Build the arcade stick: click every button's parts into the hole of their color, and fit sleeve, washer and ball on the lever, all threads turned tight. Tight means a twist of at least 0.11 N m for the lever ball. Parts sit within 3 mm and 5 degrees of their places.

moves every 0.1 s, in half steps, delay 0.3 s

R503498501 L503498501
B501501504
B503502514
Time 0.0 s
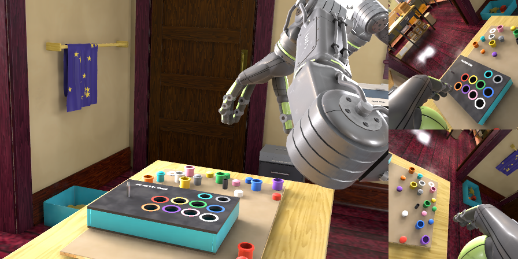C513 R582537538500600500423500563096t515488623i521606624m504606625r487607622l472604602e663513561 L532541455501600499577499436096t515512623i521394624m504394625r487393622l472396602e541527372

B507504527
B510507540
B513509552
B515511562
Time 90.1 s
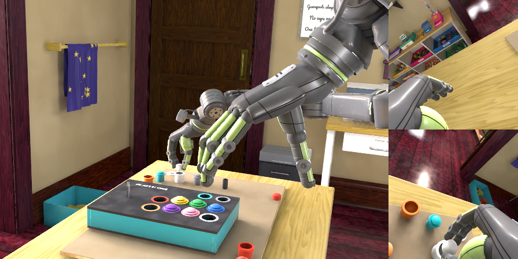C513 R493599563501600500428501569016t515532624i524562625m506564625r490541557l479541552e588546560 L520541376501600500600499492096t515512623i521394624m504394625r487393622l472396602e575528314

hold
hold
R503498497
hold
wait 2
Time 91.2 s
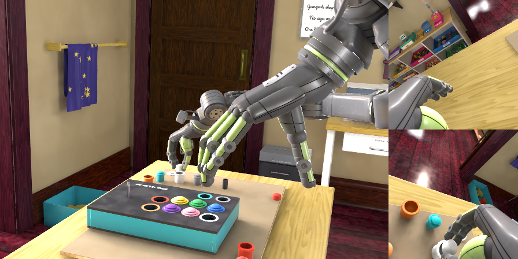C513 R493600563500600500428500569016t515532624i524562625m506564625r490543556l478542551e588546560 L520541376501600500600499492096t515512623i521394624m504394625r487393622l472396602e575528314

R502502499
hold
hold
hold
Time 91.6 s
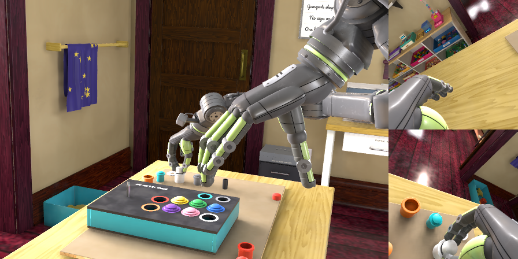C513 R493601564500600500428500569016t514532624i524562625m506563625r490543556l478542551e588546560 L520541376501600500600499492096t515512623i521394624m504394625r487393622l472396602e575528314

R502496499t501506498i499497499m500496499
R502494499t501500500i500500501m500499500
R502492499t500498500i500502500m500502500
R502490499t500496500i500504500m500504500
R503492500t500490500i500511500m500511500r500499502l500499501
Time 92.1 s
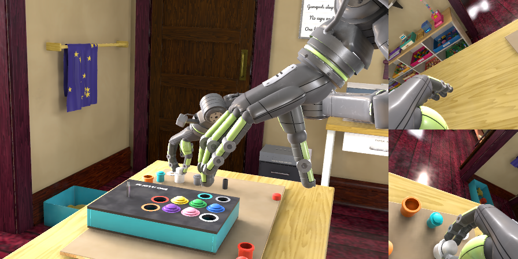C513 R493602564500600500428500569017t514531624i524562625m506564625r490543556l478542551e588546560 L520541376501600500600499492096t515512623i521394624m504394625r487393622l472396602e575528314

R503498500t500490500i500510500r500497503l501497503
R503512500t501494500m500505500r500499505l500499504
R503524500r500499504l500500505
R503520500l501499505
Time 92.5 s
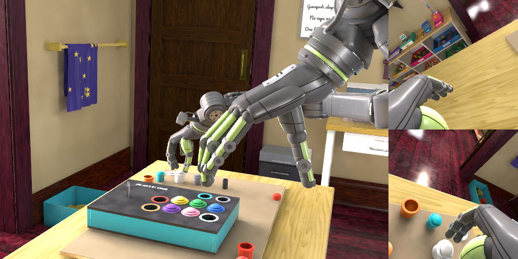C513 R493601564500600500428500569032t514523624i524570626m506572625r490542557l478541551e588546560 L520541376501600500600499492096t515512623i521394624m504394625r487393622l472396602e575528314

Rr500500502
R502498499r500500502l501499503
Rr500500502
Rt500505500i500495500m500495500r500500503
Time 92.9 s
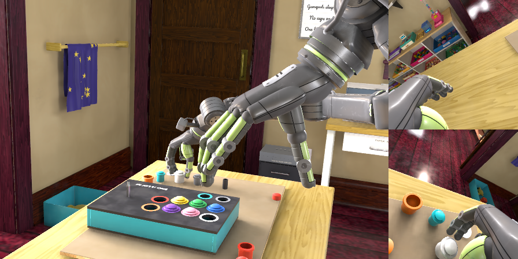C513 R494605564500600500428500569039t515520624i524574625m506574625r490541562l478539557e588547560 L520541376501600500600499492096t515512623i521394624m504394625r487393622l472396602e575528314

R502498499
R502500499t500505500i500495500m500495500r500500502
Rt500504500i500495500m500495500
Rt500499500i500495500m500495500
Rt500503499i499499499m500499499
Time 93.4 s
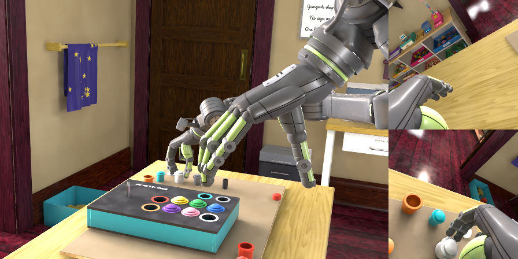C513 R494605564500600500428500569032t515523624i524570625m506571625r490541565l479539560e588547560 L520541376501600500600499492096t515512623i521394624m504394625r487393622l472396602e575528314

Rt501510498i499498499m500498499r500500498l500500498
R503494500t501516496i499496499m500496498r500500497
R503488500i499494499m500494498r500500497l501500497
R502470499i499492498m500493498r500500497
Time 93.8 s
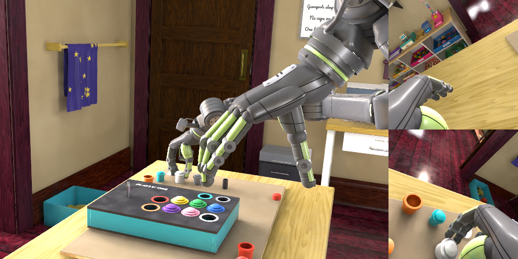C513 R494605564500600500428500569029t515523625i524567625m506567625r490540566l479539560e588547560 L520541376501600500600499492096t515512623i521394624m504394625r487393622l472396602e575528314

R504454492r500500497l501501497
R510446458500490500500r500500497
R517450421500480500500t501513497r500500497l500500498
R521456400500476500500r500500497l500500498e503484503
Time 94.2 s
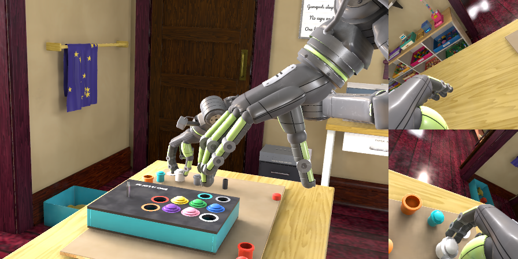C513 R494603564500600500428500569026t515527624i524568625m506568625r490540563l479539557e588547560 L520541376501600500600499492096t515512623i521394624m504394625r487393622l472396602e575528314

R523462396500478500500e497486500
R521468394500478500500r500501498l500501498e492490496
R521472394500476500500
R523476393500476500500
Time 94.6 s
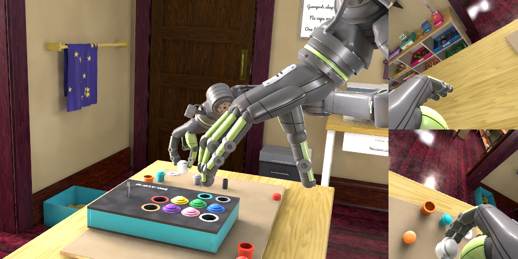C513 R496592550500600500421500561026t515526624i524567625m506568625r490540559l479540554e589544561 L521541376501600500600499492096t515512623i521394624m504394625r487393622l472396602e575528314

R523480393499476498500r499501499l500501499
R521482394499476498500
R523484393500476500500e462492477
R523490393500478500500r500502499
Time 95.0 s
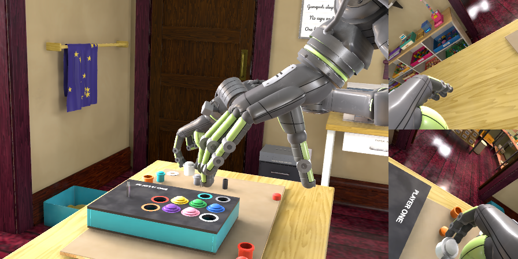C513 R501587527499600501411499546026t515526624i524567625m506568625r491541557l479541552e587542560 L520541376501600500600499492096t515512623i521394624m504394625r487393622l472396602e575528314

R523494393500478500500
R522500391500476500500
R521506394500476500500
R520512405499480498500
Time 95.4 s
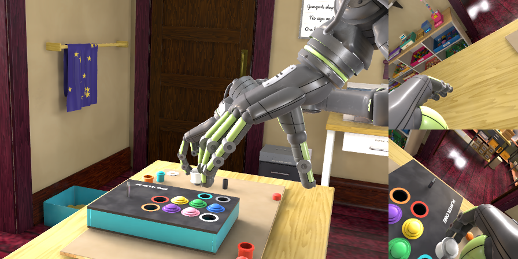C513 R505584504500600500405500531026t515526624i524567625m506568625r490542556l478541551e580542555 L520541376501600500600499492096t515512623i521394624m504394625r487393622l472396602e575528314

R518516418499482498500e464504465
R513518440500486500500
R509514461500490500500
R507506484
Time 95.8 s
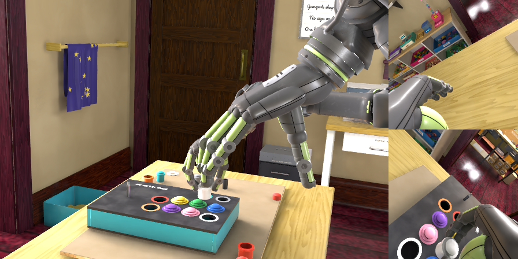C513 R510585482500600500401500514026t515526624i524567625m506568625r490543556l478541551e570544547 L520541376501600500600499492096t515512623i521394624m504394625r487393622l472396602e575528314

R503502497
hold
hold
hold
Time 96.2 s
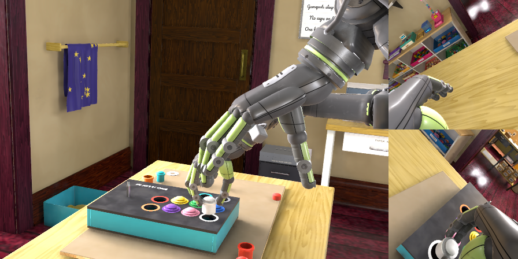C513 R511588472500600500400500507026t515526624i524567625m506568625r490543556l478541551e565544542 L520541376501600500600499492096t515512623i521394624m504394625r487393622l472396602e575528314

hold
hold
R503498503
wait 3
R503504500
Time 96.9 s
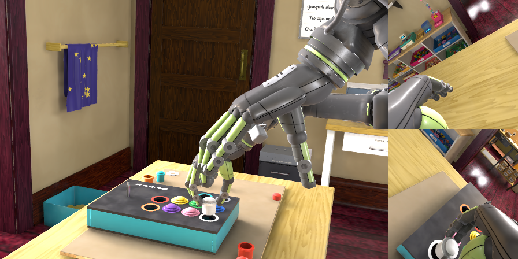C513 R511588472500600500400500507026t515526624i524567625m506568625r490543556l478541551e566545542 L520541376501600500600499492096t515512623i521394624m504394625r487393622l472396602e575528314

R502512499
R502518499
R503520500
R501518502
R501514502
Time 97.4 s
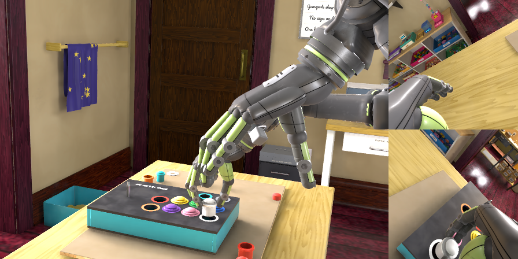C513 R511590472500600500400500507026t515526624i524567625m506568625r490543556l478541551e566545542 L520541376501600500600499492096t515512623i521394624m504394625r487393622l472396602e575528314

R501506502
hold
hold
hold
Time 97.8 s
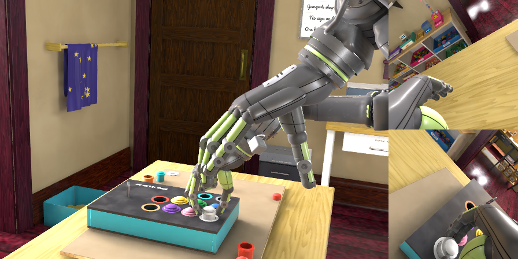C513 R512594472500600500400500507026t515526624i524567625m506567625r490543556l478541551e566548542 L520541376501600500600499492096t515512623i521394624m504394625r487393622l472396602e575528314

R501496502t500507499i499496500m500496499
R501494502t501500500i500499500m500499500
R501486502t500498500i500502500m500502500
R503482500t500498500i500503500m500503500
R503486500i500502500
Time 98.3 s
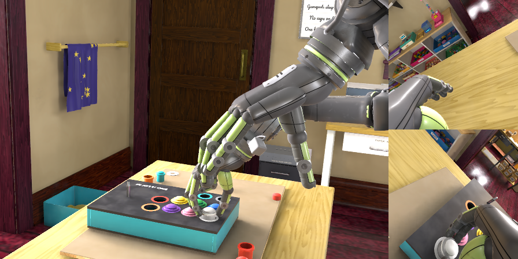C513 R511594472500600500400500507027t515525624i524568626m506567625r490543556l478541551e566548542 L520541376501600500600499492096t515512623i521394624m504394625r487393622l472396602e575528314

hold
Ri500501500m500501500r500498504l500500503
Rr500499503l500499503
Rt499505500i500494500m500494500r500497509l501498508
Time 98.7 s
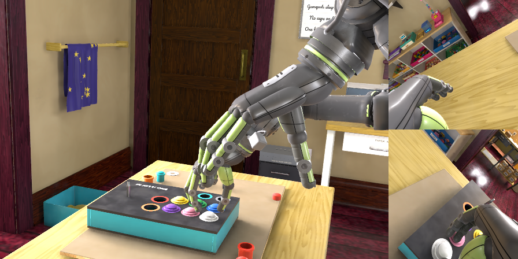C513 R511592472500600500400500507032t516523624i524570626m506570626r490543556l478541551e566547542 L520541376501600500600499492096t515512623i521394624m504394625r487393622l472396602e575528314

R503500500m500494500
Rt500505500i500494500m500494500
R504500502t500504500i499494500m500494500r500500502
Rt500504500i500494500m500494500
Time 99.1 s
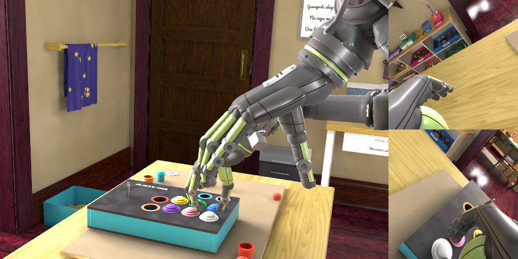C513 R511592472500600500400500507027t515525624i524567626m506568626r490540563l479539557e566547542 L520541376501600500600499492096t515512623i521394624m504394625r487393622l472396602e575528314

Rt500504500i500494500m500494500
Rt500504500i500494500m500494500
Rt500504500i500494500m500494500
R501500502t500505500i500493499m500494499
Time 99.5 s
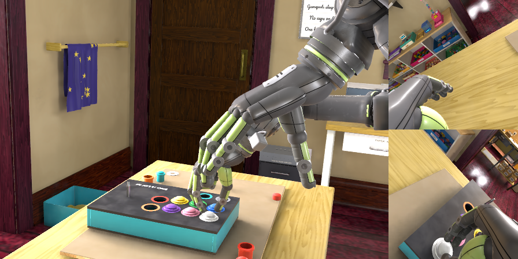C513 R512592472500600500400500507014t515531624i524560626m506560626r490540566l479539560e566547542 L520541376501600500600499492096t515512623i521394624m504394625r487393622l472396602e575528314

R501506502t500505500m500495499
R501514502t500505500
R501522502t500505500
R504532502500500500500t500502500i500501501m500501501
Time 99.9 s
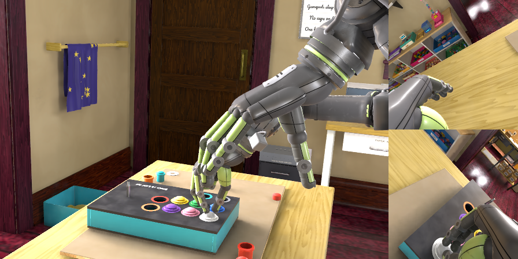C513 R512592472500600500400500507001t515536624i524552625m506552625r490540566l479539560e566547542 L520541376501600500600499492096t515512623i521394624m504394625r487393622l472396602e575528314

R505542503t501506498i499499500m500499500r500500499l500500499
R505548503t501508497m500498499r500500497l500500498
Rl500500497
Ri500499499r500500497
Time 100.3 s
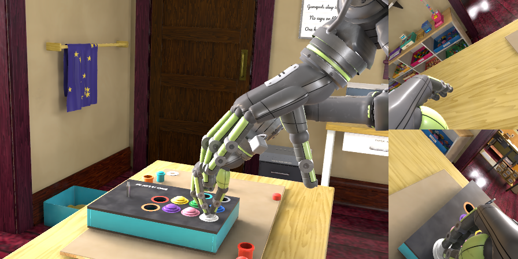C513 R511593472498600500400498507000t514538625i523549625m506550625r490540566l479539560e566548542 L521541376501600500600499492096t515512623i521394624m504394625r487393622l472396602e575528314

R504550505r500501498l500501498
hold
R505542503t502508498i500499500r500501499
R505510503t502502499i501505501m500506501r500500501l501499500e499496498
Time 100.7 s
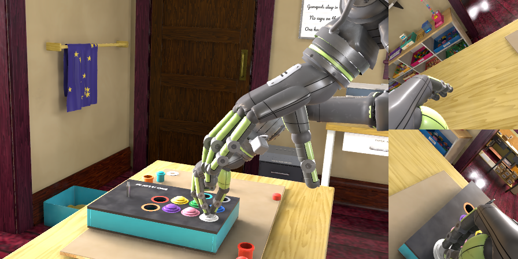C513 R511593472497600499400497507000t514538624i523549625m506549624r490540563l479540557e566549543 L521541376501600500600499492096t515512623i521394624m504394625r487393622l472396602e575528314

R503476510t501491500i502514502m500517502r500500502l500500501e500476503
R490464545500502497500t500482500i501519501m500521501l500500502
R475464580500506500500t500483500i500518500m500517500r500500502l500500502
R471480599500508500500t500490500i499511499r500500502
R467488605498508501500m500504500r500500502l500500501
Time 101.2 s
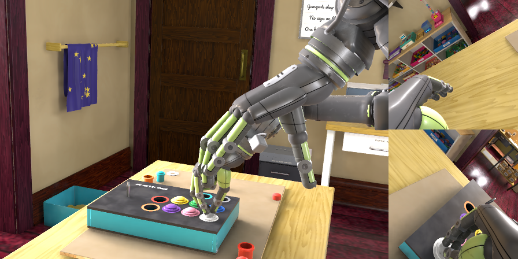C513 R511592472500600500400500507003t515538624i524555625m506556625r490540563l479540556e566547543 L520542376501600500600499492096t515512623i521394624m504394625r487393622l472396602e575528314

R464500605498506501500
R463504600501506502500l500499501e537492529
R465510599500508500500
R466512600498508501500
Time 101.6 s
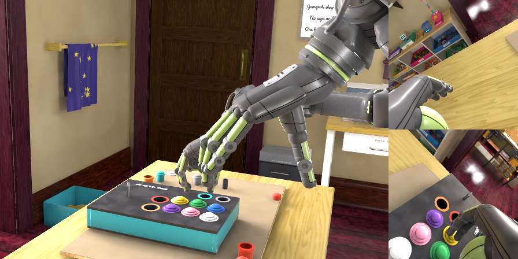C513 R505587492500600500401500512037t515521624i524573625m506573625r490541565l478540558e575544552 L521541376501600500600499492096t515512623i521394624m504394625r487393622l472396602e575528314

R466520600498508501500
R467524598501508502500l501500500
R467532595501508502500
R467538589501506502500
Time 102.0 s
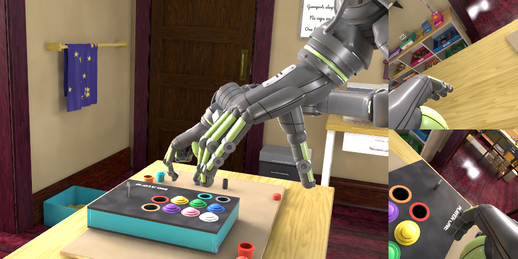C513 R497590513500600500401501517038t515520624i524573625m506573625r490541566l478539559e583544557 L520541376501600500600499492096t515512623i521394624m504394625r487393622l472396602e575528314

R475542573501506502500e499506498
R484536552e495506497
R492520528
R498506507500502500500
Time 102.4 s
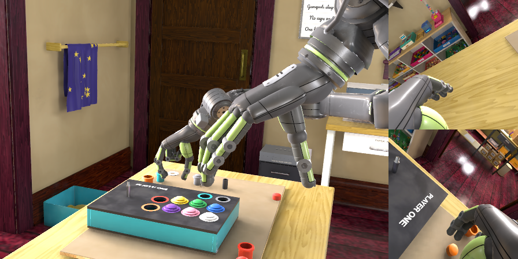C513 R489597534500600500402500522038t515520624i524573625m506573625r490541566l479539559e585546558 L520541376501600500600499492096t515512623i521394624m504394625r487393622l472396602e575528314

hold
hold
hold
hold
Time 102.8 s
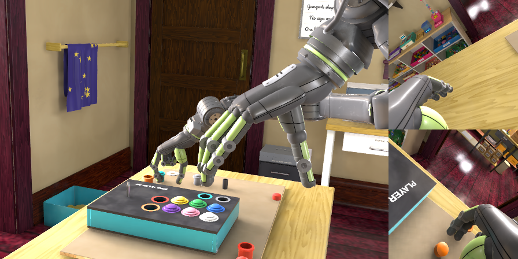C513 R487603542500600500403500524038t515520624i524573625m506573625r490541566l479539559e584547558 L520541376501600500600499492096t515512623i521394624m504394625r487393622l472396602e575528314

hold
R503496497
hold
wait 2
R500516500t500505500i500496500m500495500
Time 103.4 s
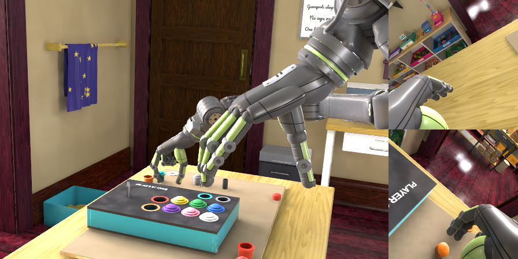C513 R487602541500600500403500524038t515520624i524573625m506573625r490541566l479539559e584547558 L520541376501600500600499492096t515512623i521394624m504394625r487393622l472396602e575528314

R498532501
R500532500t500504500i500496500m500495500
R501518502t500504500i500496500m500495500
Rt500504500i500496500m500495500
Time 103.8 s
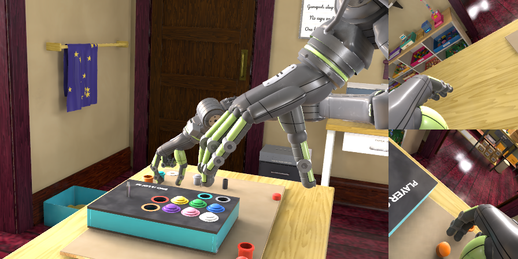C513 R487605541500600500403500524033t515523624i524571625m506571625r490541566l479539559e584548557 L521541376501600500600499492096t515512623i521394624m504394625r487393622l472396602e575528314

R502500499t500504500i500496500m500495500
Rt500504500i500496500m500495500
R502494499t500504500i500496500m500495500
R503474500t500499500i500496500m501500500
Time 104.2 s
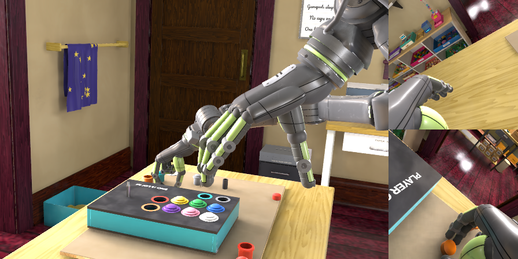C513 R486609541500600500403500524022t515528624i524566625m506564625r490541566l479539559e584550557 L520541376501600500600499492096t515512623i521394624m504394625r487393622l472396602e575528314

R500452503i500495500m500501499
R476442518498508501500t500506499i500499500m500497499
R451448535498518501500t501513497i499498499m499494498r500500498l500500498
R441468541500520500500t501511498i499499499m500495499r500500497
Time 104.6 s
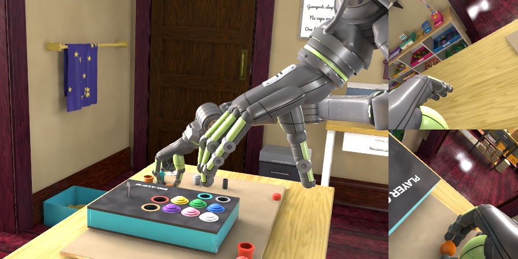C513 R486605541500600500403500524019t515528625i524562625m507562626r490541566l479539559e584549557 L520541376501600500600499492096t515512623i521394624m504394625r487393622l472396602e575528314

R444492539500518500500t501510497i499496498m500494498l501500497
R459506532501514502500t500511497i499495498r500500497
R474510522501508502500t500512496i499494498m500493497r500500497l501501498
R490506510501504502500t500513496m499492497l500500498
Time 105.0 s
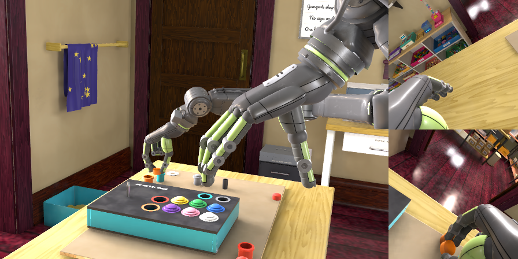C513 R476597548500600499406500535017t516531624i524563625m506562626r490541564l479539557e577546553 L520541376501600500600499492096t515512623i521394624m504394625r487393622l472396602e575528314

Rr500500497l500500498
R502498499t500513496l500500498
Ri499494498r499501497l500501498
Rt500514496l500501498
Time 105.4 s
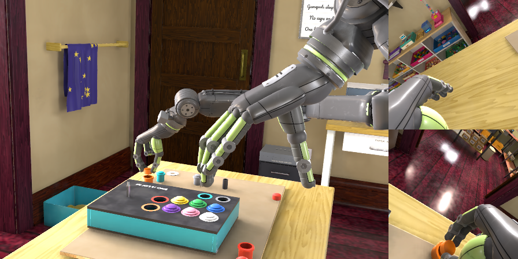C513 R471599552500600500409500540016t516531624i524562625m506561625r491540561l479539555e571547547 L520541376501600500600499492096t515512623i521394624m504394625r487393622l472396602e575528314

R503502503
R502506506r500501499l500501499
R504508505
R503508500
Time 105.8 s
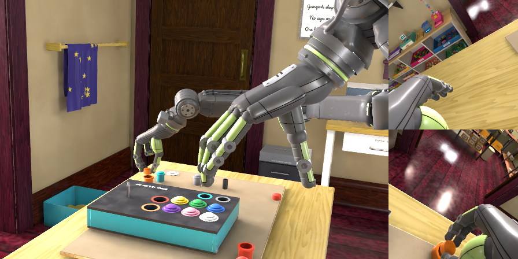C513 R471599552500600500409500541016t516531624i524562625m506561625r490541557l479540552e571547547 L520541376501600500600499492096t515512623i521394624m504394625r487393622l472396602e575528314

R502506499r500501499
hold
R502500499
hold
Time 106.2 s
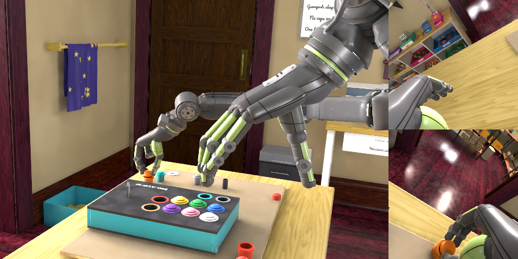C513 R471602553500600500409500541016t516531624i524562625m506561625r490542557l478541551e571548547 L520541376501600500600499492096t515512623i521394624m504394625r487393622l472396602e575528314

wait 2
R502494499t500507498i500497499m500496498
Rt500499500i500499500m500499500
R502492499t500498500i500502500m500502500
R503490500t500497500i500504500m500504500
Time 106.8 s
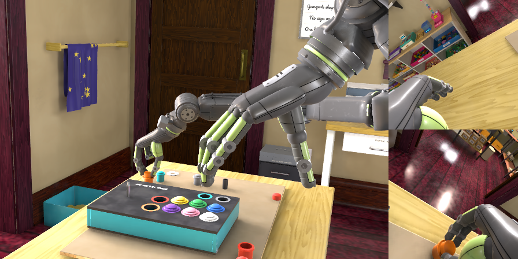C513 R471602553500600500409500541016t516531624i524562625m506561625r490542556l478541551e571548547 L520541376501600500600499492096t515512623i521394624m504394625r487393622l472396602e575528314

Rt500491500i500511500m500513500r500499502l500499502
R503498500r500497503l500499504e497492500
R503514497m500507500r500499506l500499503
R503526497t499498500r500499504l501499505
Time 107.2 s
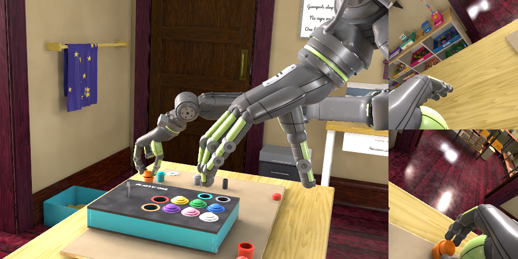C513 R471601553500600500409500540021t516528624i524564625m506563626r490542556l478541551e571548547 L520541376501600500600499492096t515512623i521394624m504394625r487393622l472396602e575528314

R503522497m501500500
Rr500500502l501499504
Rr500500502l500500502
Rr500500502
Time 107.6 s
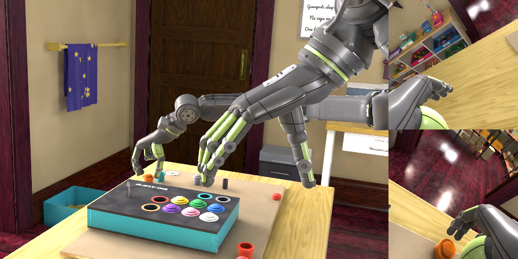C513 R471604553500600500409500541039t515520624i524574625m506574626r490540562l478540556e571548547 L520541376501600500600499492096t515512623i521394624m504394625r487393622l472396602e575528314

Rt500505500i500496500m500494500r500500503
Rr500500502
R503500500t500505500i500496500m500494499
Rt500505500i500496500m500494499
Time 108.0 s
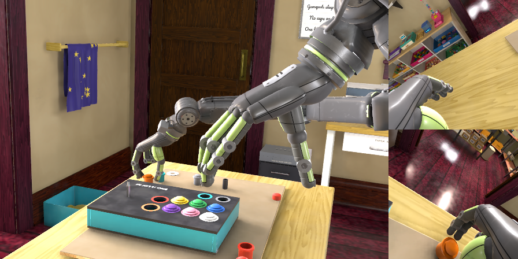C513 R471605553500600500409500540039t515520624i524574625m507574626r490540564l479539559e571549547 L520541376501600500600499492096t515512623i521394624m504394625r487393622l472396602e575528314

Rt500499500i500496501m500499500
Rt500499500i500496500
R502498499t500503499i500500499m500498499
R502494499t501510498i499499499m500496499r500500499l500500499
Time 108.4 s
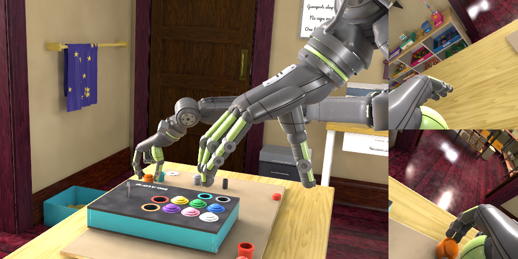C513 R471605553500600500409500540029t515524625i524568625m507568626r490540566l479539559e571549547 L520541376501600500600499492096t515512623i521394624m504394625r487393622l472396602e575528314

R502488499t501516497i499496499m499494498r500500497l500500497
R502470499t501517496i499493498m499492497l501500497
R505452493t501515496r500500497
R508442465500498500500m500491497r500500497l501501498
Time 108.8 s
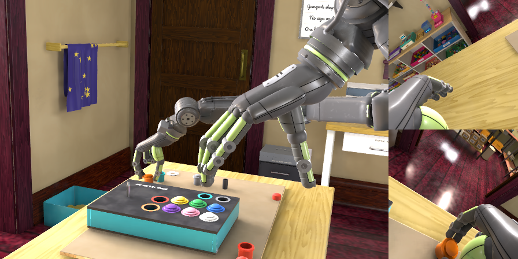C513 R471605553500600500409500540028t515525624i524568625m507568626r490540565l478539559e571549547 L520541376501600500600499492096t515512623i521394624m504394625r487393622l472396602e575528314

R510442437502494499500i499494499r500500497l500500498
R512450417502492499500r500500497l500500498
R511460410500494500500r500500497l500500498
R512468407500494500500e490486490
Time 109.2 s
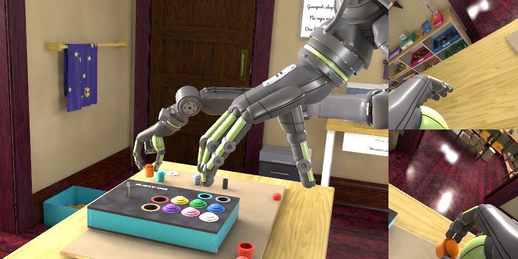C513 R472595548500600500408500539026t515526624i524567625m506568625r490540561l479540555e572546548 L520541376501600500600499492096t515512623i521394624m504394625r487393622l472396602e575528314

R512474405499494498500r500501498l500501498e482484484
R512478405499492498500
R513486403500492500500
R513488403500494500500t500514497r499501499l500501499
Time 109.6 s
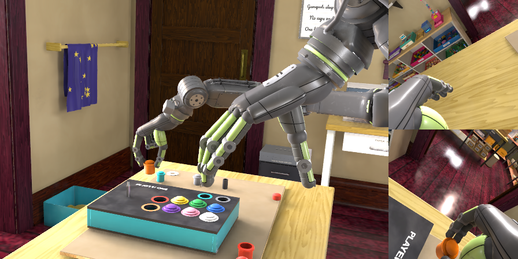C513 R474587529500600500406499535027t515526624i523567625m506568625r491540558l479540553e571543548 L520541376501600500600499492096t515512623i521394624m504394625r487393622l472396602e575528314

R512494402500494500500
R511500403500494500500e472498466
R512506405500492500500r500502499e468496461
R512508415499494498500
